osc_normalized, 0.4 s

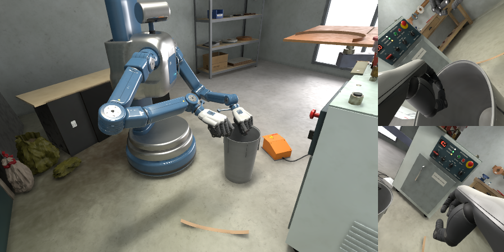R 575 -424 532, 32 -11 -94, 89 -30 34, 11, tips 24 44 155, 25 90 156, 9 62 105, -14 57 94, -30 55 84. L 702 -154 385, 32 -20 -93, -42 85 -33, 0, tips 25 -54 155, 27 -79 156, 9 -64 89, -14 -61 79, -32 -59 72. Camera 634 -1420 1204, -22 83 -51, 97 22 -5

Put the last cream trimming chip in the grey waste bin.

[0.000, 0.001, 0.000, 0.000, 0.000, 0.000, 0.85, 0.000, 0.000, 0.000, 0.000, 0.000, 0.000, 0.000, 0.000, 0.000, 0.000, 0.000, 0.000, 0.000, 0.000, 0.000, 0.044, -0.041, -0.213, 0.000, 0.000, 0.000, 1.00, 0.000, 0.000, 0.000, 0.000, 0.000, 0.000, 0.000, 0.000, 0.000, 0.000, 0.000, 0.000, 0.000, 0.000, 0.000]
